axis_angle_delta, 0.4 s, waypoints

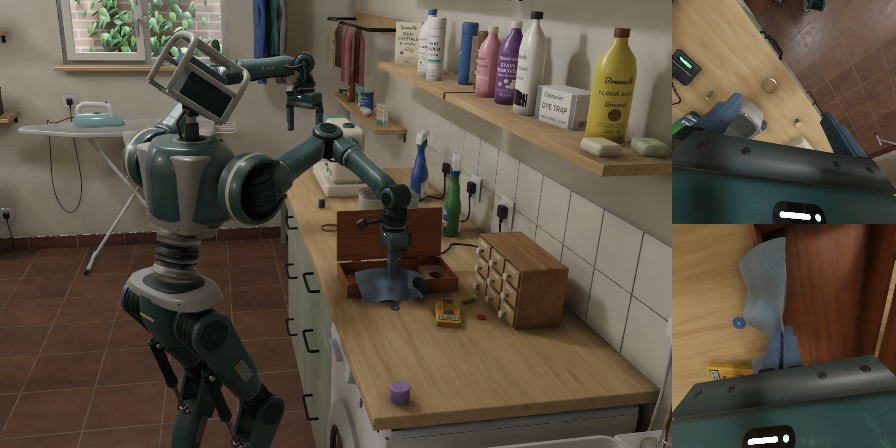R 297 -475 68, -1 0 -100, 63 78 -1, 2. L 480 16 350, 0 0 -100, 0 100 0, 110. Base. Camera -1003 -1370 774, 72 60 -34, 65 -76 2

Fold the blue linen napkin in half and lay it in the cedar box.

right position: 3.3 4.1 -0.9; rotation: 0.79 -0.61 -0.05 0.1; gripper: 0.0
base: 0.0 0.0 0.0
